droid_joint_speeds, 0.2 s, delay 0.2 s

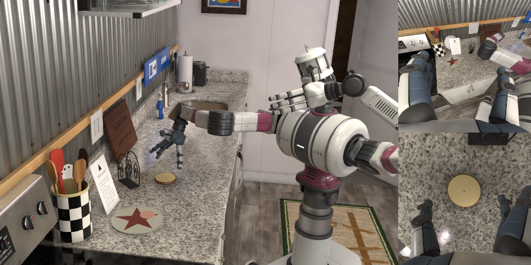R joints 105 -9 -83 113 -76 90 156, 455 -517 1001, 39 6 -92, 15 -99 0, 126, tips 0 -75 145, 23 102 130, 0 74 147, -23 102 130. L joints 138 61 101 120 124 50 -81, 402 82 1424, 44 -83 -35, -89 -44 -7, 126, tips 0 76 145, 23 -74 147, 0 -74 147, -23 -74 147. Torso joints 221. Camera 1446 1021 1819, -56 -75 -35, -80 59 3

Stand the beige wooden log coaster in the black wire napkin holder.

[-0.12, 0.01, 0.17, -0.09, 0.17, -0.14, 0.01, 0.28, 0.000, 0.035, 0.005, 0.000, -0.009, 0.007, 0.000, -0.053, 0.008, 0.000, -0.009, 0.007, -0.01, 0.00, -0.01, -0.01, 0.00, 0.00, -0.01, 0.00, 0.000, 0.000, 0.000, 0.000, 0.000, 0.000, 0.000, 0.000, 0.000, 0.000, 0.000, 0.000, 0.001]
